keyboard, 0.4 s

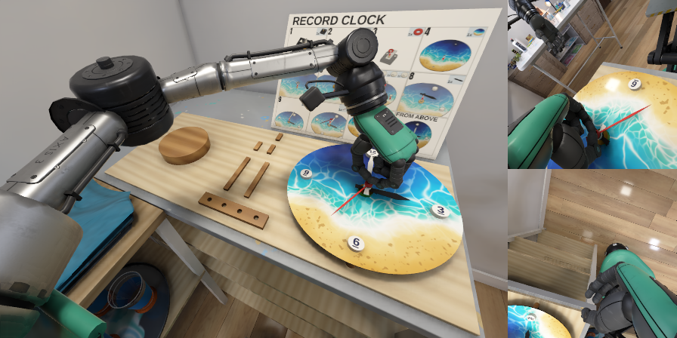R 408 253 -7, -61 40 68, 28 92 -29, 14, tips 15 32 125, 21 62 126, 4 62 126, -12 61 122, -28 64 109. L 188 307 250, 1 100 0, -60 1 80, 0, tips 17 -39 106, 19 -51 108, 7 -43 72, -10 -40 64, -21 -39 58. Base. Head 23 32. Camera 370, -7 71 70, 100 10 0

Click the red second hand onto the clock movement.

L> d2 f10 s2 middle 0 0 -2 ring 0 -1 -2 little 0 -1 -3
